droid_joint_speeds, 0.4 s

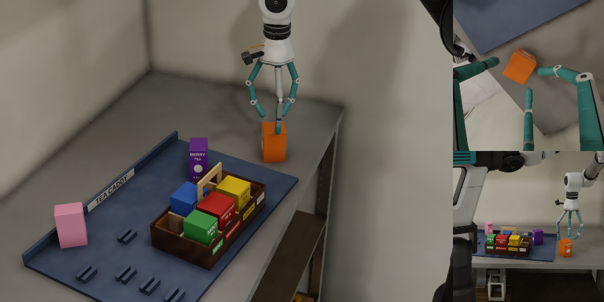R joints 50 111 -89 97 -79 52 -106, 223 -629 105, 0 0 -100, -1 -100 0, 65, tips 0 -65 200, 23 13 199, -23 13 200. Torso joints 454. Base. Camera 445 659 869, -7 -83 -55, -100 9 0

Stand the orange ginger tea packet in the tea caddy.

[-0.02, -0.06, -0.05, -0.04, 0.00, -0.08, 0.01, 0.63, 0.000, 0.000, 0.000, 0.000, 0.000, 0.000, 0.000, 0.000, 0.000, 0.000, 0.000, 0.000, 0.000]
